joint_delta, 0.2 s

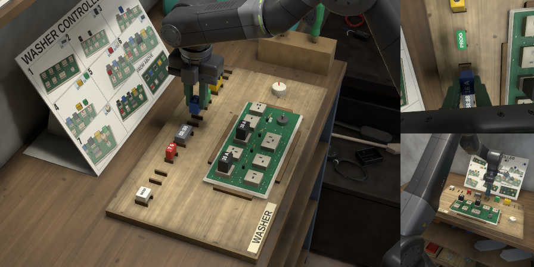R joints -19 52 61 0 67 83, 672 140 88, 0 0 -100, -90 -43 0, 21. Torso joints 464. Base. Camera -119 851 918, 56 -51 -66, -67 -74 0

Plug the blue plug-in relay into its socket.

R485446559500496515479 B500500500
